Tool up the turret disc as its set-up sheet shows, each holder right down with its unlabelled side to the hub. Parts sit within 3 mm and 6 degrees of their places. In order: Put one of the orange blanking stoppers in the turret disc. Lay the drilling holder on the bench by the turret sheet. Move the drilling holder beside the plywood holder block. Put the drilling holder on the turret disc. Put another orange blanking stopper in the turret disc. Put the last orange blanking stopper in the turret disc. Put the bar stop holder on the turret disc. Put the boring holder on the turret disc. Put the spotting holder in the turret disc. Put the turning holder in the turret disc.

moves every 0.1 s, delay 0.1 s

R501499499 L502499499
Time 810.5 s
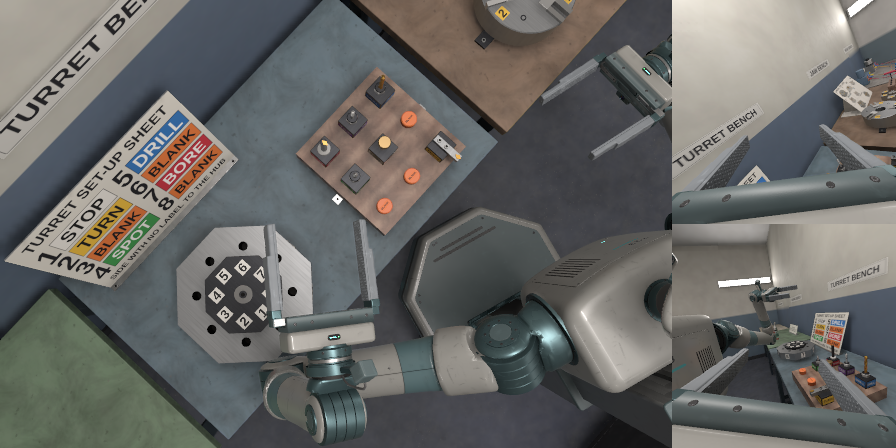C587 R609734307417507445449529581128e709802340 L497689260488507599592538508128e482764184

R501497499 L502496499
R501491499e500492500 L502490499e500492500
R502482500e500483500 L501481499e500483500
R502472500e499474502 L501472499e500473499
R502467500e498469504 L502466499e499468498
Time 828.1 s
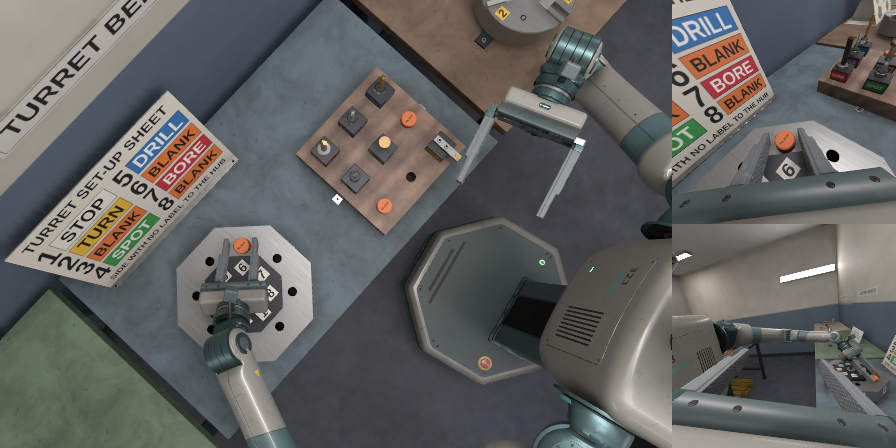C587 R571713272455507411416530545128e641780350 L454786256496566575600500505050e501738132

L502484500
L505472504500501500500
L510461510500503500500
L521456522500506500500
L532459534499509500500
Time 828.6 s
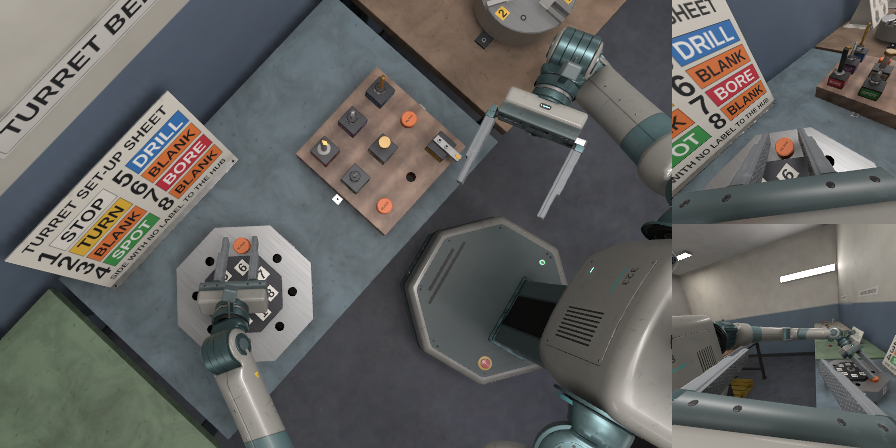C587 R571713271455507411416529545128e641780350 L455778257497566575600500505050e500734132

L542469545499512500500
L548479551499513500512
L551488554499514500500e488496548
L551492555499514500500
L552496555498515500500
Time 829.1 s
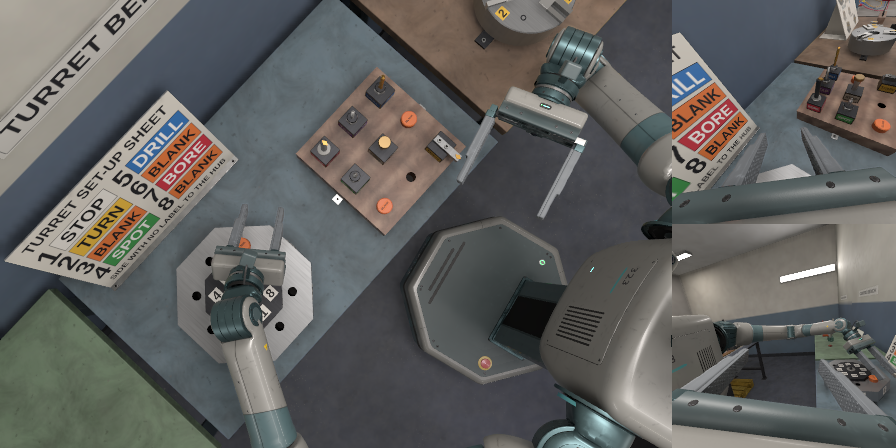C587 R571713272455507411416529545128e641780350 L470766274508567574599500490062e496731145

L552497555498515501500
L552499556498514501500
L552499555499514501500
L552498555499514500500
L552498554499514500500
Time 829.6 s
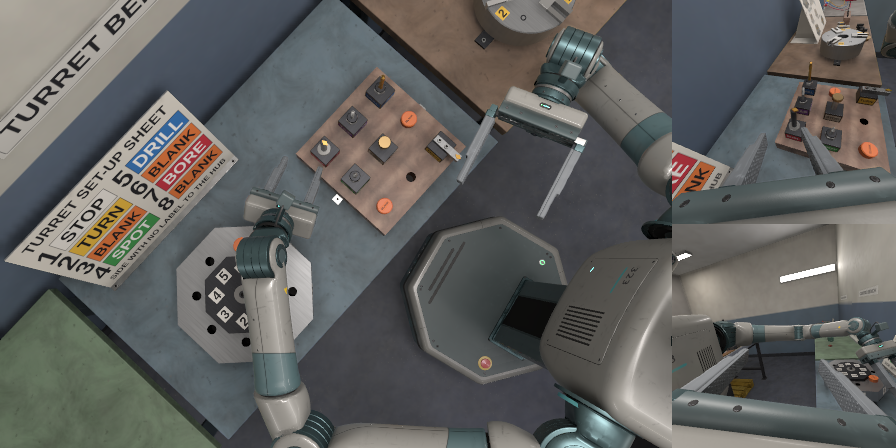C587 R572713272455507411416529545128e641780350 L490766297522569569595500470062e493731167

L552498554499515500500
L551498554499515501500
L551499554499514501500
L551501554499514501500
L551506553499514501500
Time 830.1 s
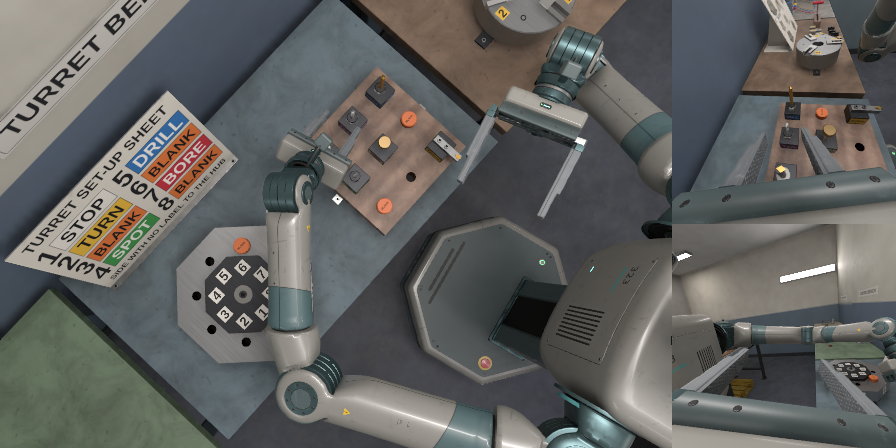C587 R572713272455507411416529545128e641780350 L509765319535570562587499451062e496730193

L549512551499514501500
L544522545499512501500
L536530537499510501500
L525533525
L515530514
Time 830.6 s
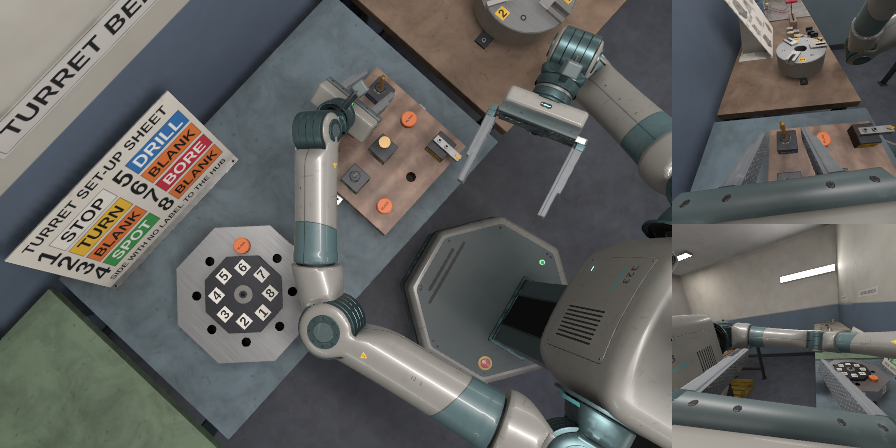C587 R572713272455507411416529545128e641780350 L528772339546571553577499436062e506732219

L507522505501501500500
L503513501501501500500
hold
hold
hold
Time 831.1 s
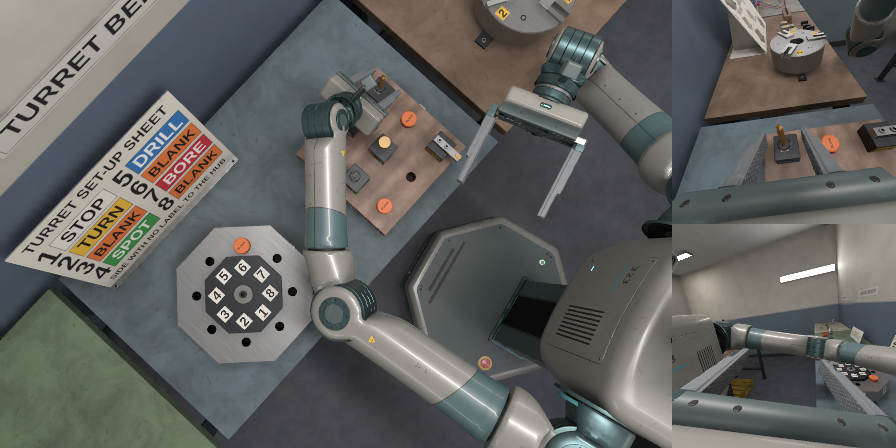C587 R572713272455507411416529545128e641780350 L531781343547571552575499433062e510736224

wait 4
L500499498
hold
hold
L500507497
L501515497501500500500
L501518497
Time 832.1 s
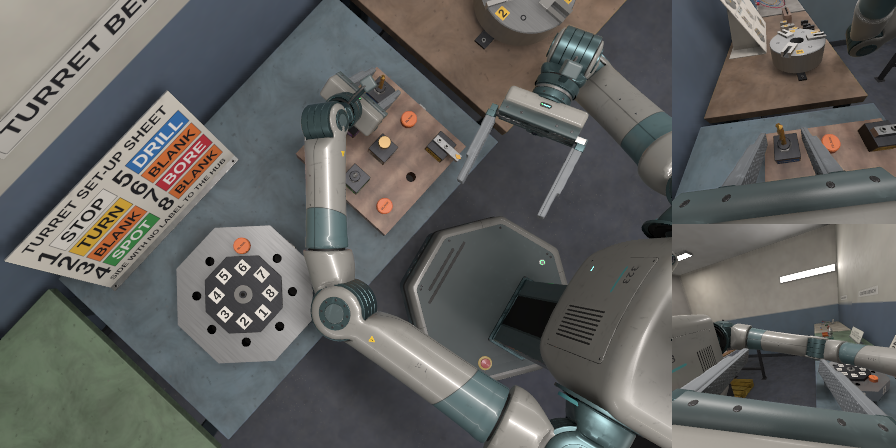C587 R572713272455507411416529545128e641780350 L531782343547571552575499433062e510737224

L501514497
L500508498
L500503498
hold
L501499498501500500460
